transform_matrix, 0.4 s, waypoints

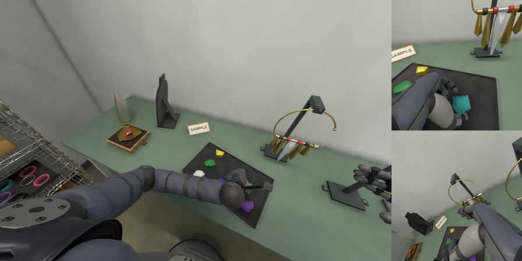R 334 -280 355, 20 94 -28, 95 -26 -16, 96, tips 15 -12 123, 21 106 124, 4 106 125, -13 107 122, -28 104 102. L 430 -112 45, 14 -49 -86, -96 -27 0, 31, tips 15 -15 124, 15 -79 126, 6 -43 74, -10 -40 66, -22 -39 60. Base. Camera 128 25 619, 68 22 -70, 31 -95 0
right matrix: 0.224 0.953 0.205 0.334 0.234 -0.257 0.938 -0.280 0.946 -0.162 -0.281 0.355; gripper: 0.096; thumb: 0.015 -0.012 0.123; index: 0.021 0.106 0.124; middle: 0.004 0.106 0.125; ring: -0.013 0.107 0.122; little: -0.028 0.104 0.102
left matrix: 0.230 -0.964 0.136 0.430 -0.830 -0.267 -0.490 -0.112 0.509 -0.001 -0.861 0.045; gripper: 0.031; thumb: 0.015 -0.015 0.124; index: 0.015 -0.079 0.126; middle: 0.006 -0.043 0.074; ring: -0.010 -0.040 0.066; little: -0.022 -0.039 0.060
base: 0.000 0.000 0.000

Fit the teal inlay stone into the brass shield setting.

right matrix: 0.223 0.953 0.205 0.334 0.235 -0.256 0.938 -0.279 0.946 -0.161 -0.281 0.355
left matrix: 0.229 -0.964 0.137 0.432 -0.830 -0.267 -0.490 -0.117 0.509 -0.001 -0.861 0.024; gripper: 0.032; thumb: 0.015 -0.014 0.124; middle: 0.006 -0.044 0.074; ring: -0.010 -0.041 0.066; little: -0.021 -0.039 0.060
